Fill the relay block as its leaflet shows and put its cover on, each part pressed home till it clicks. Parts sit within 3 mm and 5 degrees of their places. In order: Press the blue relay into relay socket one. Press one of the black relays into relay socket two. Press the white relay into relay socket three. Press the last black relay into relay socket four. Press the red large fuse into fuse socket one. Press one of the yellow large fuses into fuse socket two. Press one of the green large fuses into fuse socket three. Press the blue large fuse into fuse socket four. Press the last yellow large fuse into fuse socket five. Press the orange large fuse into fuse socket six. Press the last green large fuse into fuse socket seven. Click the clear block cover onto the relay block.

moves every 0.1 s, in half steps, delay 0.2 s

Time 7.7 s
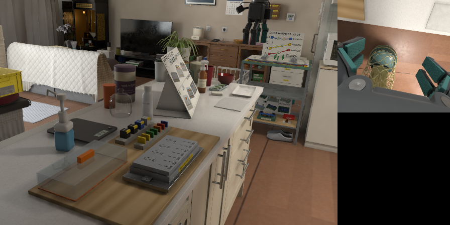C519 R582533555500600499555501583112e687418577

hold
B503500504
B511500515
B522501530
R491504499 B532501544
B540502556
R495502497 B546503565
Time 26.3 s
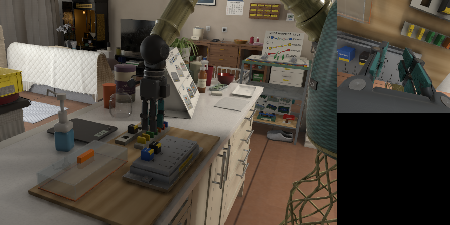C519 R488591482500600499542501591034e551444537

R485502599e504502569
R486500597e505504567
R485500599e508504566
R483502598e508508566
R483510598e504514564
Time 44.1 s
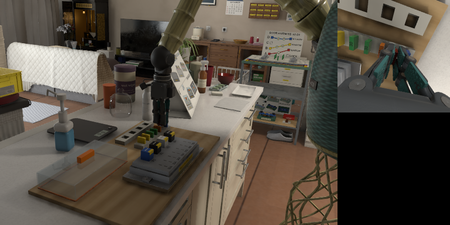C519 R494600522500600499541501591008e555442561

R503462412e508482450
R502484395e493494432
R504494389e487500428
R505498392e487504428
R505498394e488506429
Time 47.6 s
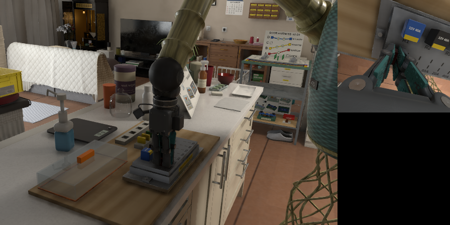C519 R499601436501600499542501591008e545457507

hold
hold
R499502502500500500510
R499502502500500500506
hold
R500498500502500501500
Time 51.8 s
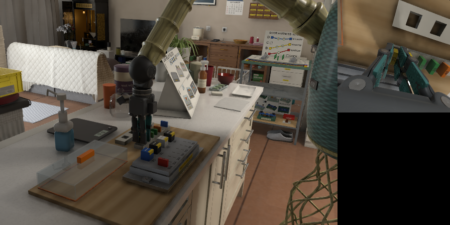C519 R479608489500600500542500591014e539461543

hold
R501494498
R500470500
R501442498e522468518
R506418490e529456521
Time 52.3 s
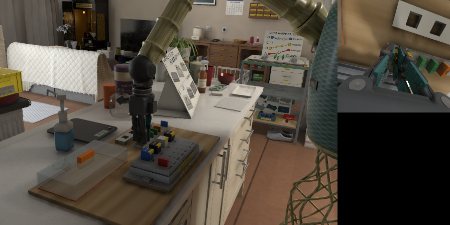C519 R479606489500600500542500591008e540459544

R512412477e533450507
R524430447e529456480
R539460420e519470455
R545482406
R546494404
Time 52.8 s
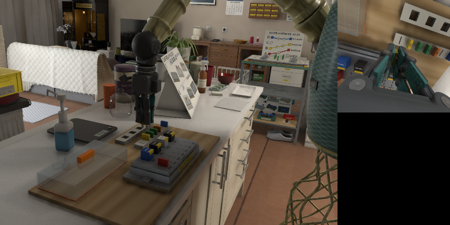C519 R484588478500600500542500591008e548448541

R546498404
R546500404e507498436
R546506404
R544516412
R532532435
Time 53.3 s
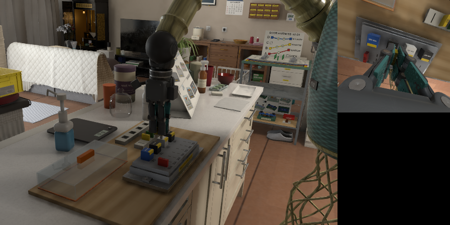C519 R497587452500600500542500591008e550446521

R518542464
R507532485
R501512498
hold
hold
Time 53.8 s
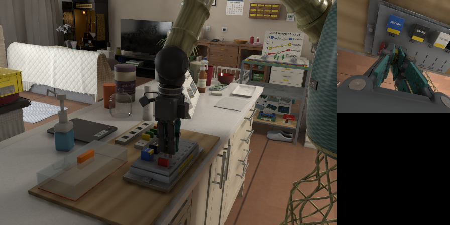C519 R502595443501600500542500591008e549449511

R500508500
R500518500
R500520500e489514502
R500516500e491512504
R499516502e492510497
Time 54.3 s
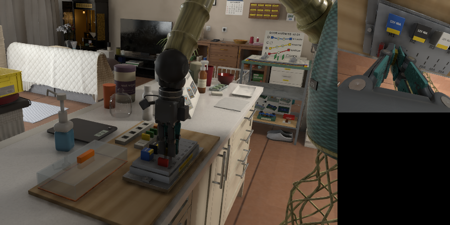C519 R502597443501600500541500591008e548451511

R500520500e493512493
R501526498e493514493
R500524500e494512491
R500514500e498506496
R500500500e502498501
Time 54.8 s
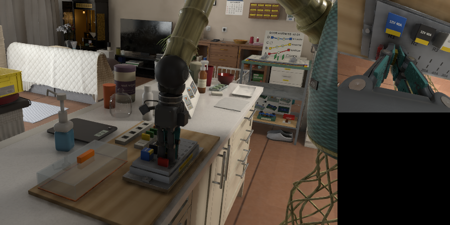C519 R502601443500600499542500591008e547453510

R500498500e502498501
Re502498501
hold
hold
R500498500500500500510
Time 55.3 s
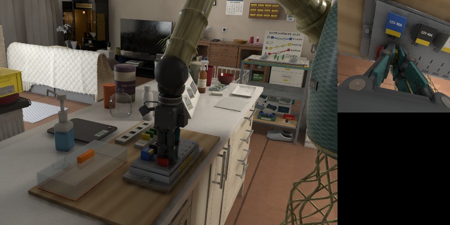C519 R502601443500600499542500591008e547453510

R500498500500500500506
hold
hold
R500496500
R501470503
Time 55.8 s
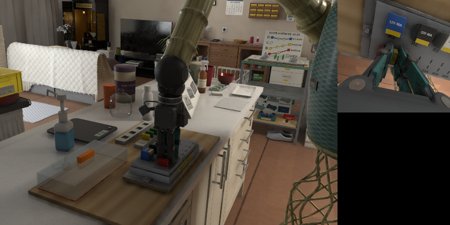C519 R502601443500600499541500591014e547453510

R498446511
R490450546
R480472584
R470490607e494488588
R469498608
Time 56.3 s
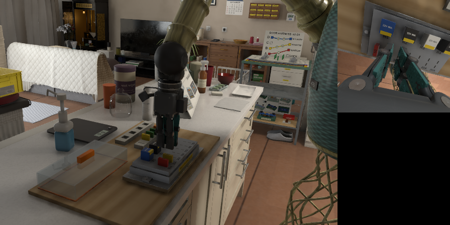C519 R499591452500600500542500591014e550446520

R472502608
R473500603500500500500e500500578
R472502605e501504581
R472506608e500506578
R473518603e497512569
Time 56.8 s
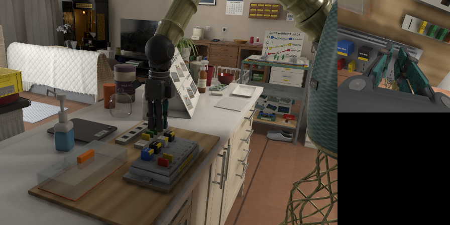C519 R491591481500600499541501591014e549446543

R476530594e491520558
R484546563e484528533
R490552534
R497536512
hold
